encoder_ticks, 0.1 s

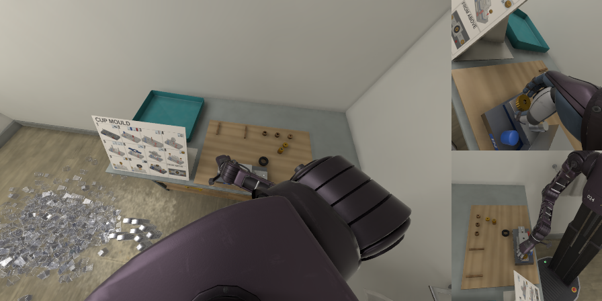R joints -11 25 -30 112 -13 -64 51, 355 -138 85, 0 0 -100, 99 -16 0, 39, tips 12 13 104, 18 65 106, 4 65 105, -10 65 102, -23 67 92. Torso joints 928. Base. Head -28 62. Camera 106 -32 770, 42 -22 -88, -47 -88 0
1924,2328,1706,3320,1897,1321,2629,39,12,13,104,18,65,106,4,65,105,-10,65,102,-23,67,92,928,0,0,2048,1731,2753

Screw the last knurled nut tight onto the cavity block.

1924,2334,1710,3348,1907,1297,2621,46,12,10,105,17,69,106,4,68,106,-10,69,102,-23,71,92,928,0,0,2048,1731,2753
